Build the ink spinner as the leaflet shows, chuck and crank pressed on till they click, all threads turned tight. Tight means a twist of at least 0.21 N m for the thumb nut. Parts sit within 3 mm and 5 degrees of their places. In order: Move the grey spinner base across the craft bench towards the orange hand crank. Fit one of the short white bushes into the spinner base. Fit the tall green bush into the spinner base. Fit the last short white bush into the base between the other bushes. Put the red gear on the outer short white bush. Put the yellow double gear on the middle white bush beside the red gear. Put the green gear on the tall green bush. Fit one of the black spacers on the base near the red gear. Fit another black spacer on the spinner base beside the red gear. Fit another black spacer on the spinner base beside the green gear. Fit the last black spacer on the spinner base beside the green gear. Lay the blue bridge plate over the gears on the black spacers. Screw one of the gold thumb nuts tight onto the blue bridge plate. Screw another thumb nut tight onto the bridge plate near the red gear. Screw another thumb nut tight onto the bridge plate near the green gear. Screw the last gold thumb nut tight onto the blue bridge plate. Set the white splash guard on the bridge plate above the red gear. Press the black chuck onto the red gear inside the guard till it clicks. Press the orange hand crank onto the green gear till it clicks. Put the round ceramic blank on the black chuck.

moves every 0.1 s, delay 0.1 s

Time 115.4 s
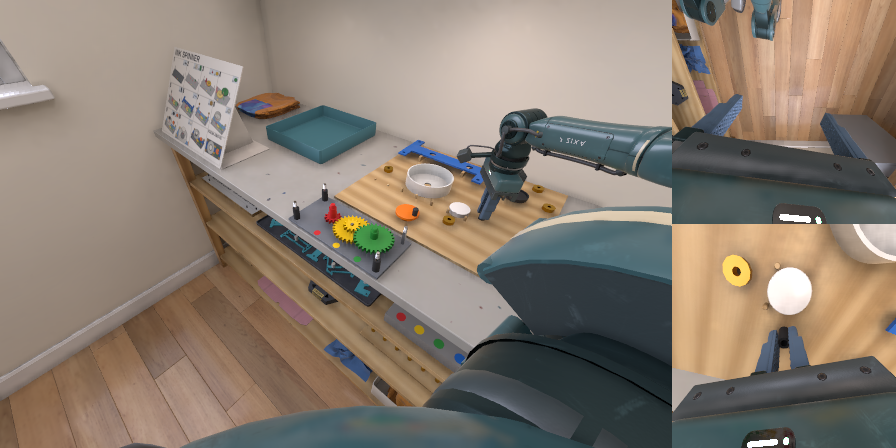C541 R589610382500600500514500599014e609540312 L408580243500600500420500440110e380533174 E464542

R495471498
R480463492e504501495
R464466485e503502498
R451476480e499501502
R445488478e497500506
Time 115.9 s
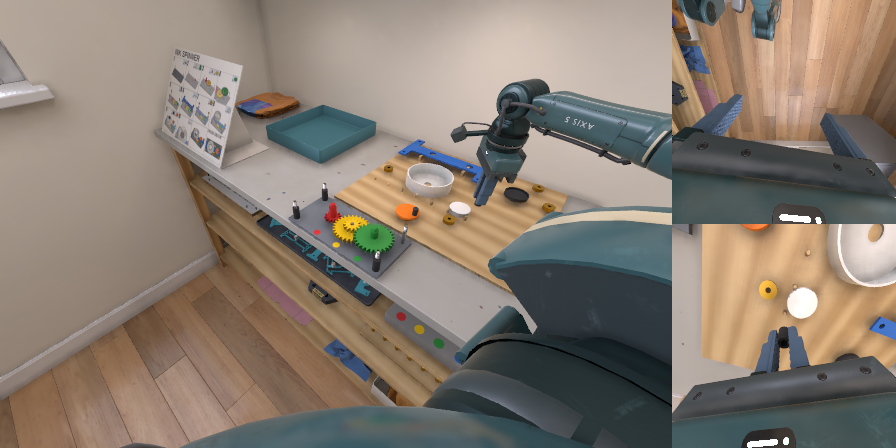C542 R579594374500600500516500599014e609539306 L406579242500600500419500441110e377532173 E464542

R442496476e493501511
R441499476
R441500476
R444502477
R454504481
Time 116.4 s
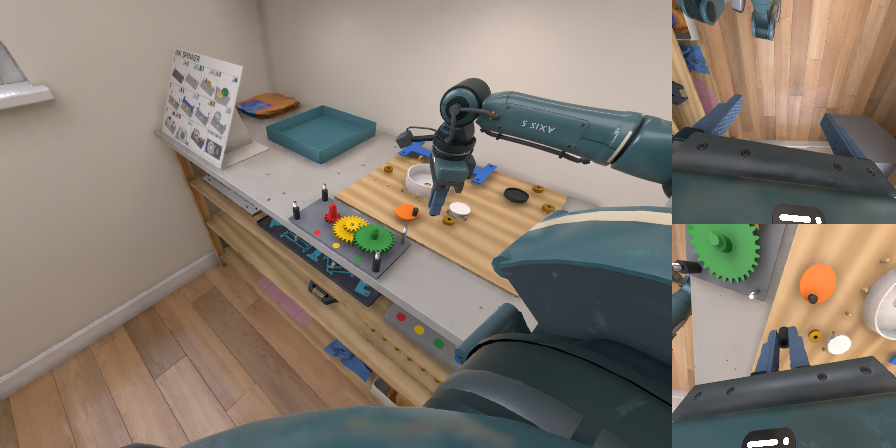C541 R546594364500600500514500599014e605540318 L408580243500600500420500440110e380533174 E464542

R468506487
R484505493
R494503498
hold
R500500500500501500500
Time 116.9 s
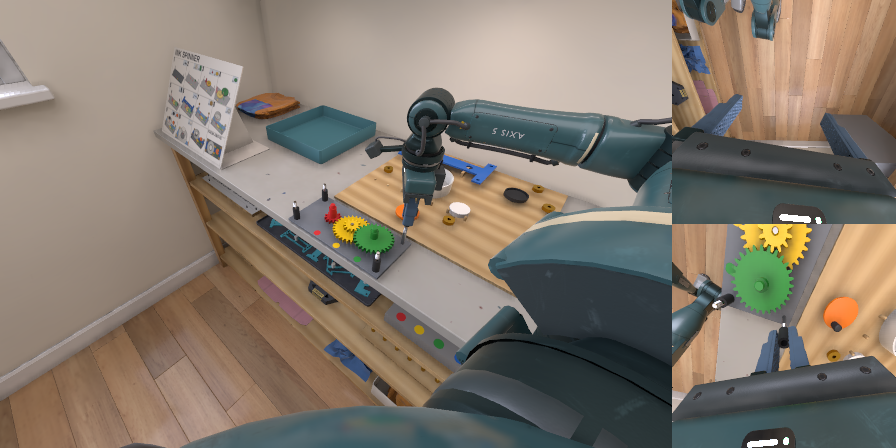C542 R537595357500600500516500599014e600540318 L406580242500600500419500441110e377532173 E464542

R501500500
hold
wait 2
R500501500
R500503500
R500505500
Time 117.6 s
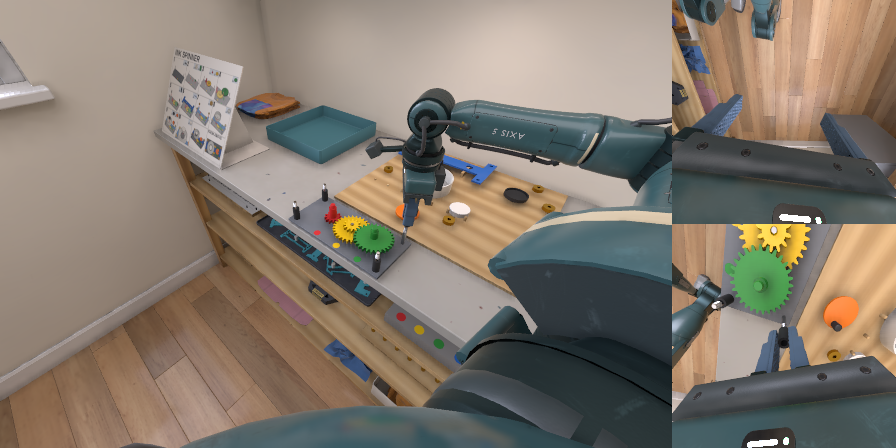C541 R537596360500600500515500599014e601541321 L408580243500600500420500440110e380533174 E464542

R500506500
R500506500
R500505500
R500505500
R500506500
